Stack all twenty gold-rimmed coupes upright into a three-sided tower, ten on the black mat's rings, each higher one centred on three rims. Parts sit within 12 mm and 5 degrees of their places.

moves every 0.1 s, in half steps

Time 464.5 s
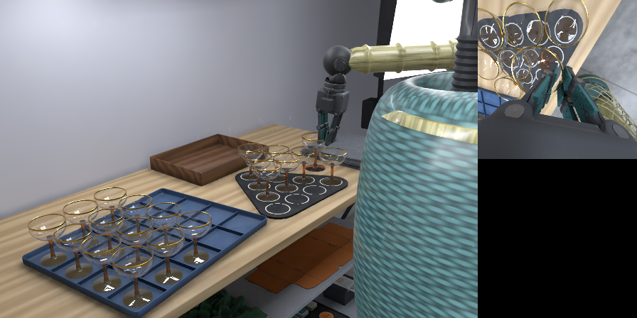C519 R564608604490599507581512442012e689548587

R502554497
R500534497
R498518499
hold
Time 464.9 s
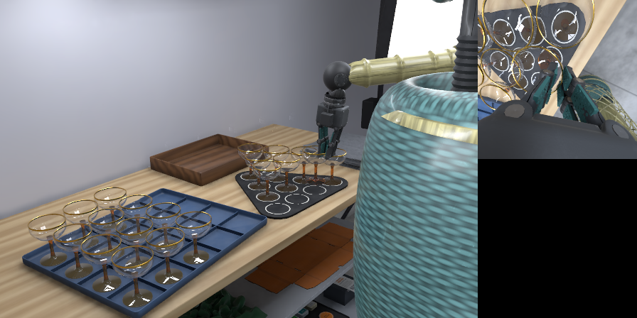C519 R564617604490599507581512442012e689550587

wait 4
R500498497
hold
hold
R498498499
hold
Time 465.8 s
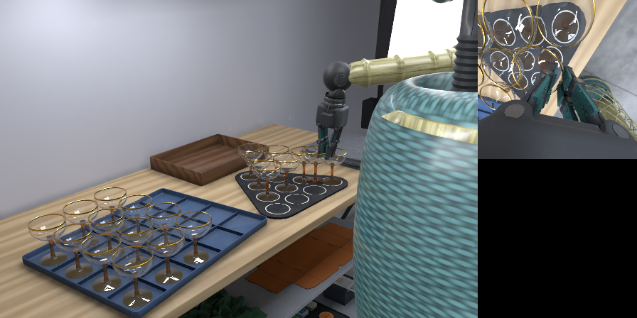C519 R564616604490599507581513442012e689550587

R498500499
R500510497
R498520496e498510503
R498526496503500500500
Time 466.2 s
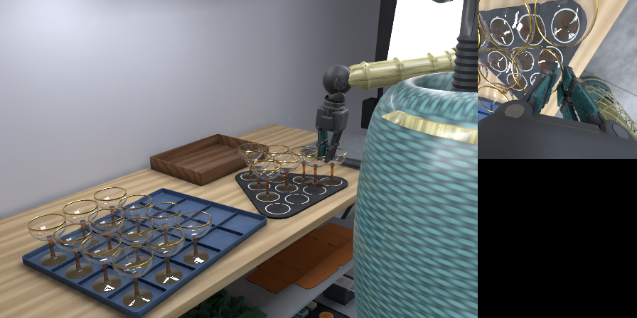C519 R563619604490599507581513442012e689550588

R498528499
R498522499
R500514497
R501506498
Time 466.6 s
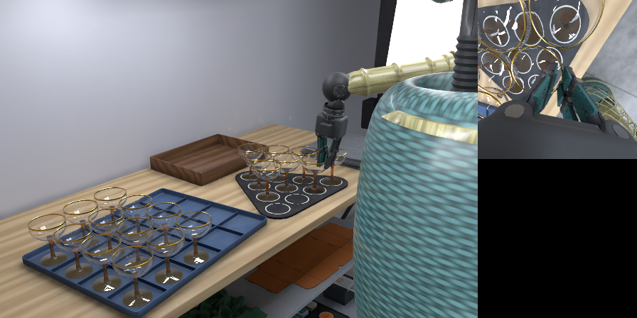C519 R563624604490599508581513442012e688551588

hold
hold
hold
R498500499500500500524
hold
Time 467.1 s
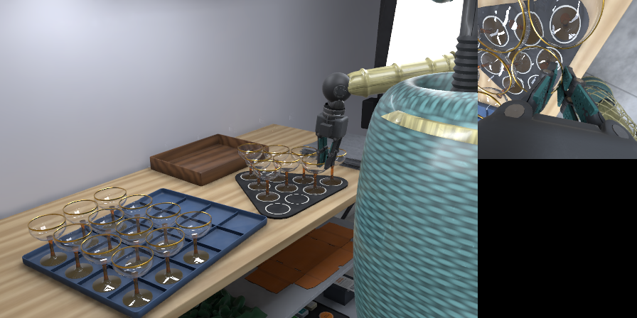C519 R563624604490599508581513442018e688551588

hold
hold
hold
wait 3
R498476499
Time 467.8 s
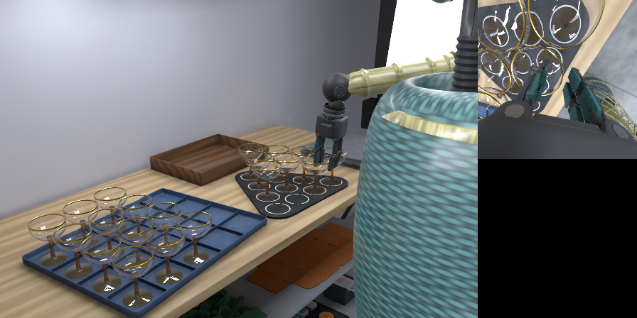C519 R563624604490599508581513442036e688551588

R496452495
R479438475
R456440452
R435462432500500497500e433428519
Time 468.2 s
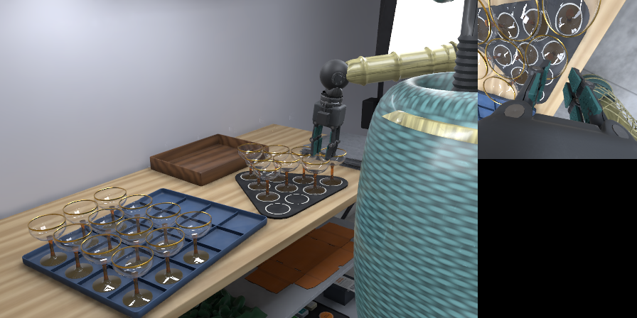C519 R559613599490599508581513442036e684544589

R425484420
R421496414
R421498414e402430517
R421498414e396436512
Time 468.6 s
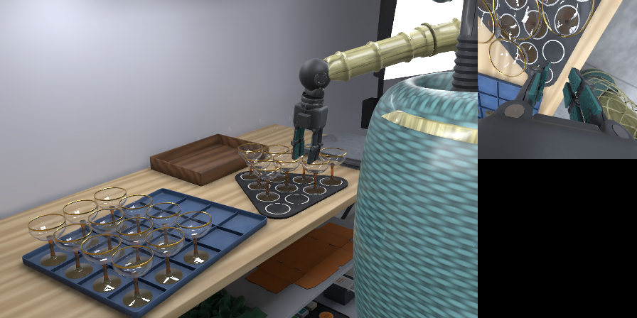C519 R543611581491599509581512442036e664527593

R421498414e394438508
R421496414e387442503
R421498414497500500500e385448499
R421498414e384454494
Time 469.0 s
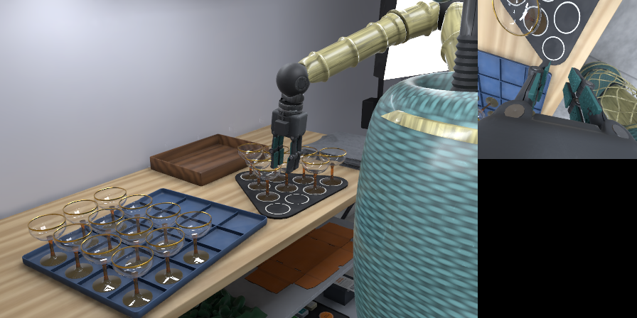C519 R526610563491599508581512442036e639514593

R421498417e383458488
R420498416e382462483
R421498414e381466477
R421498414e384470474
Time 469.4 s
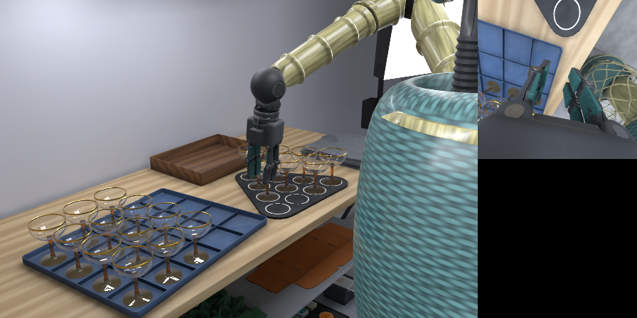C519 R509610545491599508581511442036e613505589

R420498416e384476469
R420498416e388480465
R420498416e391484460
R423500416e394488456
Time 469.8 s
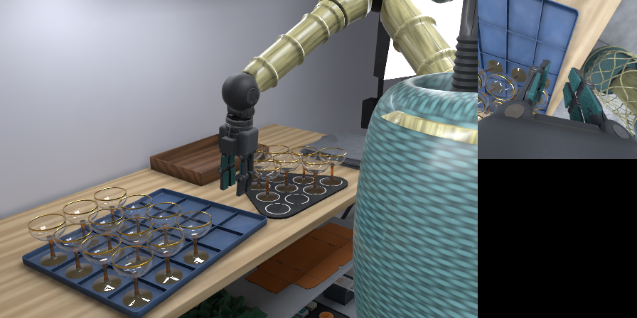C519 R492609527491599507581511442036e588500581

R423502418e398492454
R431508429497500500500e409498460
R445516443e424504466
R465522463e447508477
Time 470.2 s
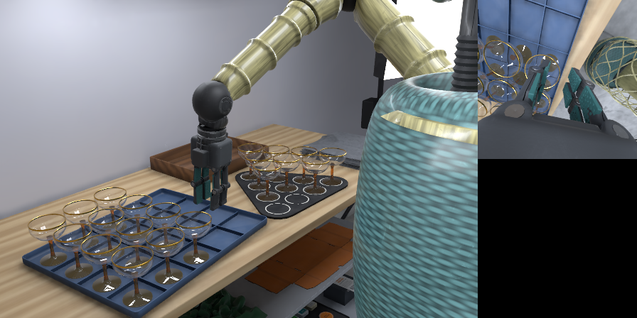C519 R478611511492599507581510442036e569499572

R481524482e468510490
R493516493e487508498
Re497504500
hold
